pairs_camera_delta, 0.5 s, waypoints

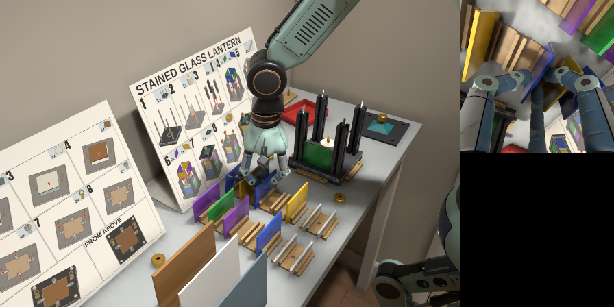R 77 57 869, 4 81 58, -80 -33 51, 20, tips 0 -18 146, 16 9 146, -15 9 147. Base. Camera 1396, -3 -81 -58

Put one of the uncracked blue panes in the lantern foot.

position x=+0 y=+0 z=+0 grip=-17 thumb thumb_x=+0 thumb_y=+8 thumb_z=+0 index index_x=-7 index_y=-4 index_z=+0 middle middle_x=+9 middle_y=-5 middle_z=+0 | base forward=-1 left=+1 turn_left=+0.0
